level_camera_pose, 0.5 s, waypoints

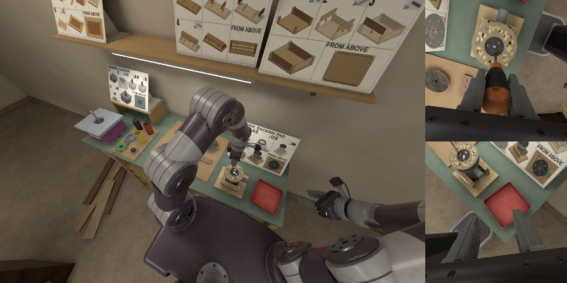R 383 601 171, -29 82 49, 87 1 50, 50. L 116 652 377, 0 100 1, -33 1 -94, 33. Base. Camera 977, 0 80 61, 100 0 0
R596650293471582549587501550050 L529663344500600501467501406033 B500500500

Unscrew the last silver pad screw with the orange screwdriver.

R596650293471582549586501550050 L529661344501600501429501430000
